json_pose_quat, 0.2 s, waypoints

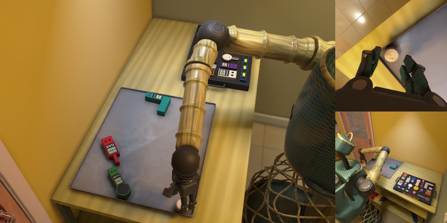R 479 422 875, 0 0 -100, 72 -69 0, 61. Base. Camera 326 936 1899, 26 -63 -73, -93 -38 0
{"arm": {"position": [0.479, 0.422, 0.875], "rotation": [0.000, -0.919, -0.394, -0.001], "gripper": 0.061}, "base": [0.000, 0.000, 0.000]}

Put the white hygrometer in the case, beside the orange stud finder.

{"arm": {"position": [0.480, 0.423, 0.867], "rotation": [0.002, -0.919, -0.394, -0.003]}}
